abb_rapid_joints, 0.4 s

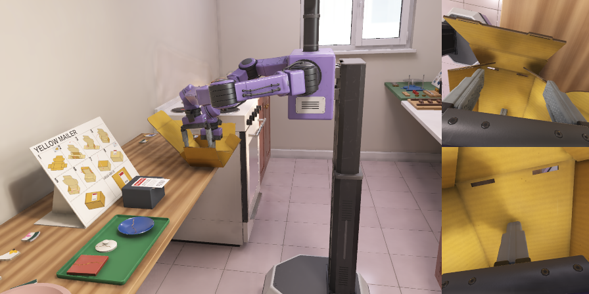R joints 88 19 64 86 -70 -74 -2, 492 -53 855, 1 0 -100, -100 0 -1, 0. L joints 85 33 84 90 -58 -102 -1, 506 116 955, -10 0 -100, 100 0 -10, 94. Torso joints 825. Base. Camera 29 1652 1439, 23 -93 -30, -97 -22 -5
T_ROB_R: MoveAbsJ [87.7,19.2,63.6,86.2,-70.2,-73.9,-1.7], vmax, fine, tool0;
T_ROB_R: g_MoveTo 0.0;
T_ROB_L: MoveAbsJ [84.7,33.0,84.3,90.3,-58.1,-102.0,-0.9], vmax, fine, tool0;
T_ROB_L: g_MoveTo 94.0;
Set_torso [824.6];
Set_base [0.0,0.0,0.0];

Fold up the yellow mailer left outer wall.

T_ROB_R: MoveAbsJ [86.6,18.9,63.5,85.0,-70.3,-73.6,-2.9], vmax, fine, tool0;
T_ROB_L: MoveAbsJ [82.9,32.5,83.4,88.6,-57.1,-101.3,-2.6], vmax, fine, tool0;
Set_torso [823.8];
